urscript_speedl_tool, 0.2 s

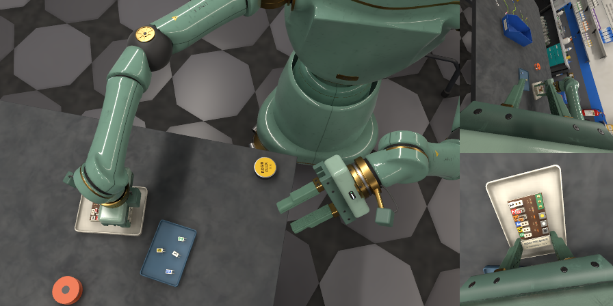R -227 928 271, 0 100 1, 5 -1 100, 54. L 106 737 204, -86 35 -38, -50 -74 45, 45. Camera 1747, 0 92 40, 100 0 0

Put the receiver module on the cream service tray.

speedl(in_tool([0.002, 0.002, 0.000, 0.00, 0.00, 0.00]), a=5) # right
rq_move(99) # right
speedl(in_tool([0.000, 0.000, 0.000, 0.00, 0.00, 0.00]), a=5) # left
rq_move(150) # left
